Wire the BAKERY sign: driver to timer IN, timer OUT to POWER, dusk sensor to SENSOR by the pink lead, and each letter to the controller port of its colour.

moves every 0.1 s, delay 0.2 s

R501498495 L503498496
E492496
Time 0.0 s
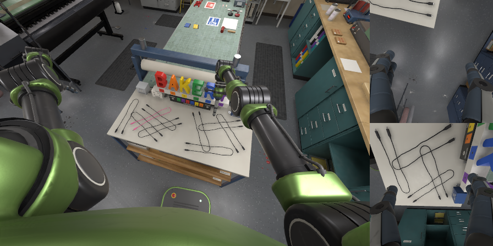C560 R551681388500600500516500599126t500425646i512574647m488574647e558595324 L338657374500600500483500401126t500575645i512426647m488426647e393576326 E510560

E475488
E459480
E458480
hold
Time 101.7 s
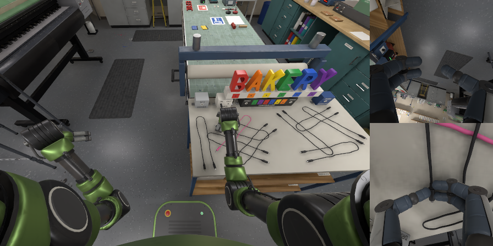C555 R557689373492600504461501408003t500490628i512510631m488511631e558656271 L383649330511587548402519488031t500525630i512476631m488476631e435657259 E500555

Rt500494501i500506500m500505500
Rt500494501m500505500
Rt500497501m500503500
Rt500498501m500501500
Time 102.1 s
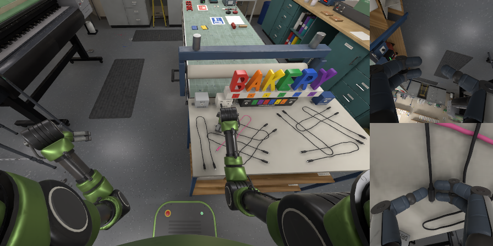C555 R557690373492600504461500408012t500485629i512514631m488514630e558656271 L383649330511587548402519488031t500525630i512476631m488476631e435657259 E500555

hold
R501499499t500504500i500495500m500495500
hold
Rt500505500i500495500m500495500
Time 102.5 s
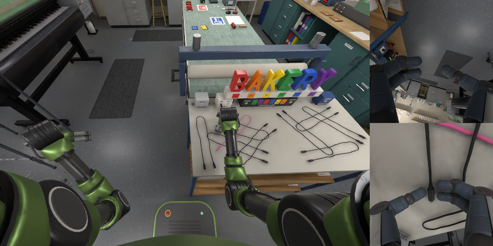C555 R557690373492600504461501408016t500483629i512516631m488516630e558656271 L383649330511587548402519488031t500525630i512476631m488476631e435657259 E500555

Rt500505500i500495500m500495500
Rt500505500i500495500m500495500
Rt500501500i500499500m500499500
Rt500510494i500492496m500492496
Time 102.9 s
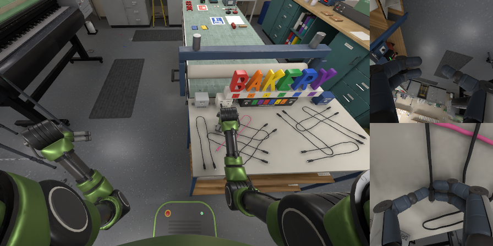C555 R557689373492600504461501408006t500488630i512511631m488511631e558656271 L383649330511587548402519488031t500525630i512476631m488476631e435657259 E500555

R500500500t500518487i500486491m500486491
Rt500523481i500481487m500481487
hold
Rt500518485i500482488
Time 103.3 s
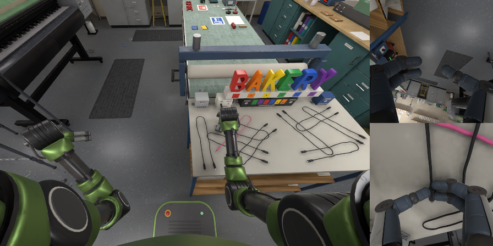C555 R557689373492600504461500408002t500491628i512509631m488511631e558656271 L383649330511587548402519488031t500525630i512476631m488476631e435657259 E500555

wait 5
R501496499t500516487i500485490m500483489
R501493499t500507495i500494495m500492494
Rt500494501i500505499m500503498
R500494499t500493502i500505500m500503499
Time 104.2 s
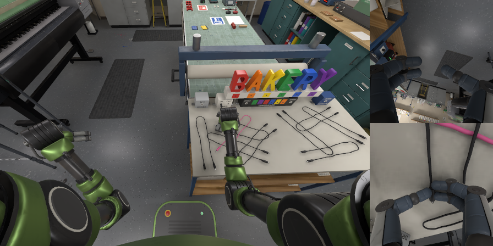C555 R557689373492600504461500408001t500492627i512509631m488511631e558656271 L383649330511587548402519488031t500525630i512476631m488476631e435657259 E500555

R500492499t500484503i500514500m500512500
R500488499t500486502i500514501m500513501
R500484499i500510500m500510500
R500484499t500496500
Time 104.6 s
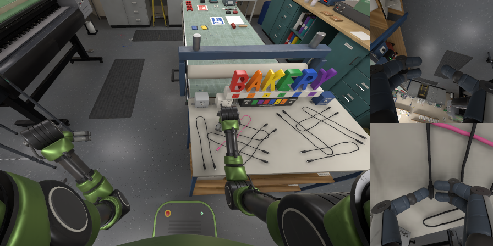C555 R557687373492600504461500408013t500485629i512514630m488514630e558656272 L383649330511587548402519488031t500525630i512476631m488476631e435657259 E500555

R500487499i500501500m500501500
hold
R501497499
hold
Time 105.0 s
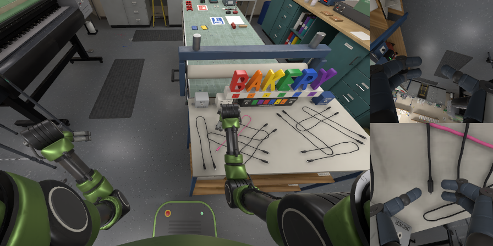C555 R557683373492600504461501408032t500475629i512524630m488524630e558655273 L383649330511587548402519488031t500525630i512476631m488476631e435657259 E500555

hold
R501508500500504500500t500505500i500495500m500495500
R500516501499507500500
R500520501499507501500t500505500i500495500m500495500
R500518501t500502500i500499500m500499500
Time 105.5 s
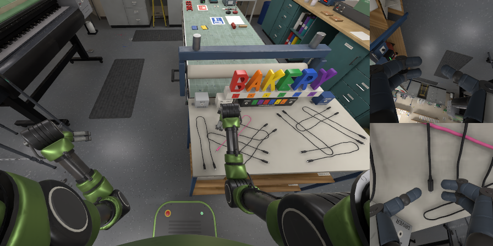C555 R557682373492600504461501408031t500476629i512523630m488523630e558655273 L383649330511587548402519488031t500525630i512476631m488476631e435657259 E500555

R500514500t500505498i500496499m500496499
R501510499t500502499i500498500m500498500
R501508498t500505497i500496498m500496498
R501507498t500498501i500501500m500501500
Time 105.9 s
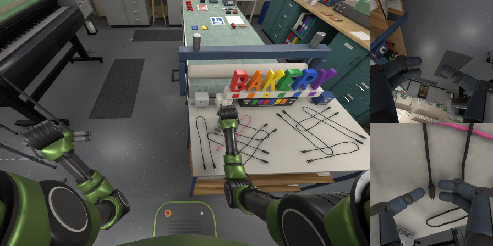C555 R557688374492600503455499411021t500481629i512519630m488519630e558655273 L383649330511587548402519488031t500525630i512476631m488476631e435657259 E500555

R500506498i500501501m500501501
R500506497t500496503i500502502
hold
Rt500496503i500503502
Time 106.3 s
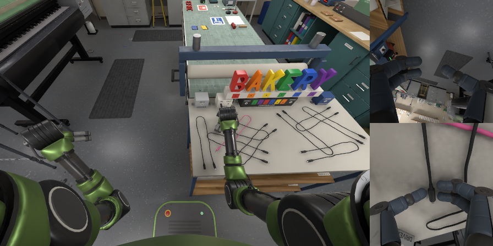C555 R557690374492600504455500411016t500484627i512516629m488517629e558656272 L383649330511587548402519488031t500525630i512476631m488476631e435657259 E500555

Rt500495504i500504503
hold
Rt500494505
Ri500505504
Rt500493505
Rt500493505i500505504
Rt500500504i500499503m500496500
Rt500503502i500496501m500495500
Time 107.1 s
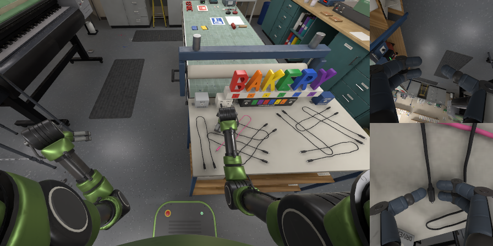C555 R557690374492600504455500411017t500483628i512517630m488518631e558656272 L383649330511587548402519488031t500525630i512476631m488476631e435657260 E500555

Rt500504501m500495500
Rt500505500i500495500m500495500
Rt500504501i500495500m500495500
Rt500499502m500499500
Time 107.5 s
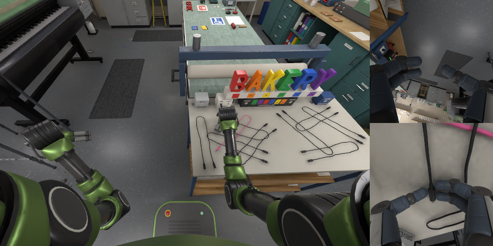C555 R557690374492600505455501411010t500486628i512513630m488513631e558656272 L383649330511587548402519488031t500525630i512476631m488476631e435657260 E500555

Rt500499501i500501501m500499499
Rt500508496i500494497m500492496
R501507497499500500500t500516489i500488493m500486491
Rt500520484i500484490m500482488
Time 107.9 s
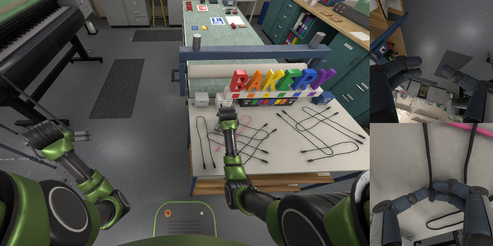C555 R557690374492600504455500411007t500488628i512510630m488512631e558656272 L383649330511587548402519488031t500525630i512476631m488476631e435657260 E500555

R501506497
Rt500518487i500485492
Rt500516489m500483490
Rt500514492i500487494m500485491
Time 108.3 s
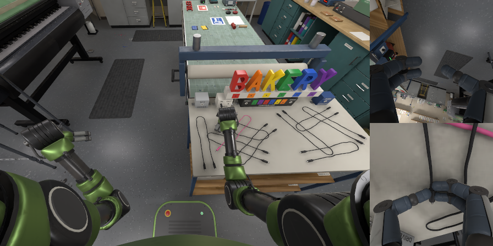C555 R557690374492600504455500411002t500491624i512510628m488511630e558656272 L383649330511587548402519488031t500525630i512476631m488476631e435657259 E500555

Rt500512494i500489496m500486493
Rt500510496i500491497m500488494
Rt500508497i500493498m500490495
Rt500506498i500494498m500492496
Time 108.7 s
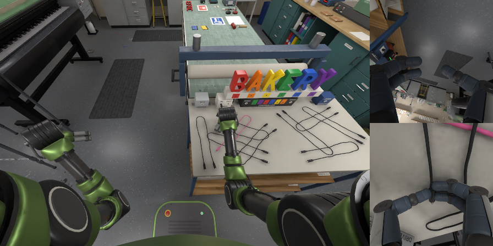C555 R557690374492600504455500411002t500491625i512510628m488511630e558656272 L383649330511587548402519488031t500525630i512476631m488476631e435657259 E500555

Rt500504499i500496499m500494497
Rt500501501i500498500m500496498
hold
Rt500503500
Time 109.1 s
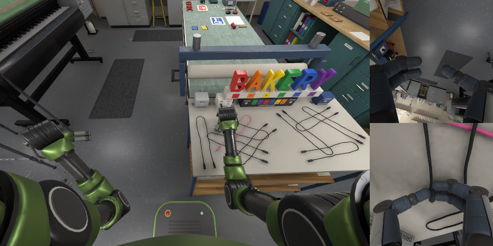C555 R557690374492600504455500411004t500490626i512510629m488511631e558656272 L383649330511587548402519488031t500525630i512476631m488476631e435657259 E500555

R501504498
R501501498t500504499i500497500m500495498
R501499499t500505499
R501497499
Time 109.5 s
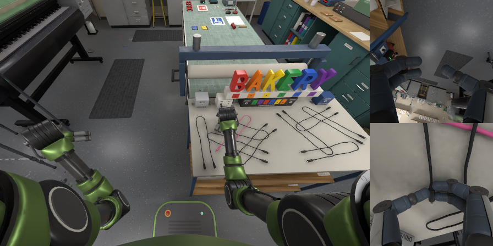C555 R557690374492600504455500411004t500489627i512510629m488511630e558656272 L383649330511587548402519488031t500525630i512476631m488476631e435657259 E500555

Rt500506497i500496498m500494497
hold
Rt500507496i500494497m500492496
hold
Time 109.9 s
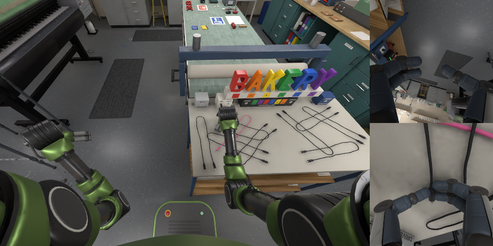C555 R557690374492600503455500411004t500489628i512510630m488511631e558656272 L383649330511587548402519488031t500525630i512476631m488476631e435657259 E500555

hold
Rt500508495i500493496m500491495
hold
hold
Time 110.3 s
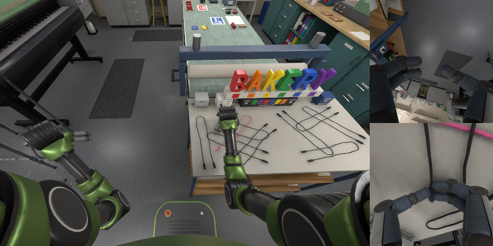C555 R557689374492600503455500411004t500490628i512510630m488511631e558656272 L383649330511587548402519488031t500525630i512476631m488476631e435657259 E500555

hold
Rt500505498i500496498m500494497
Rt500503499i500498499m500496498
Rt500501500m500497498
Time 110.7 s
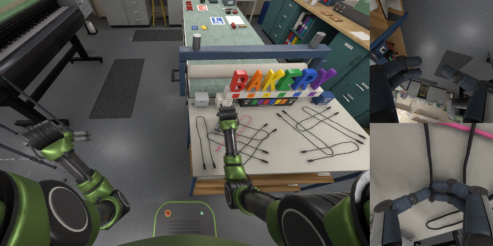C555 R557689374492600503455500411003t500490627i512510630m488511631e558656272 L383649330511587548402519488031t500525630i512476631m488476631e435657259 E500555

hold
hold
Ri500498499
Rm500497499
